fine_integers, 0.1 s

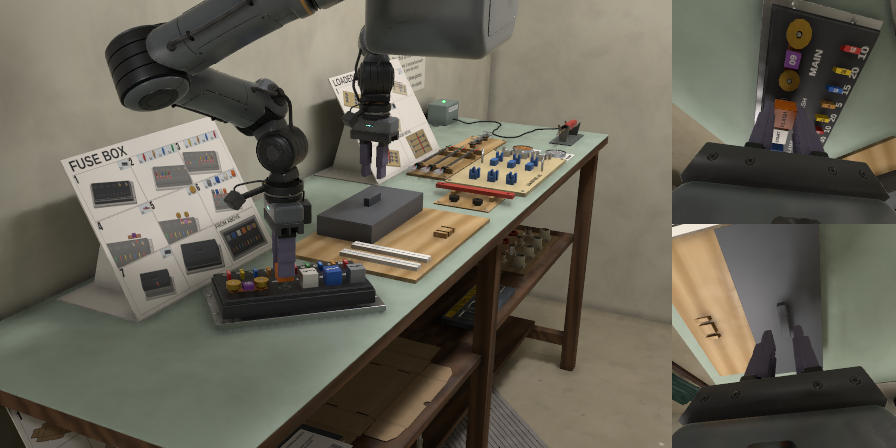R 247 -449 127, 0 0 -100, 99 -15 0, 26. L 250 43 85, 0 0 -100, 59 -81 0, 27. Base. Camera -314 1338 649, 32 -89 -33, -94 -34 1
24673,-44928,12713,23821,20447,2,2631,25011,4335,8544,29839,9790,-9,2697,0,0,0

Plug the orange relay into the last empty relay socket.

24774,-44845,10254,23810,20448,26,2631,25031,4390,8255,29905,9816,-11,0,2,27,-1
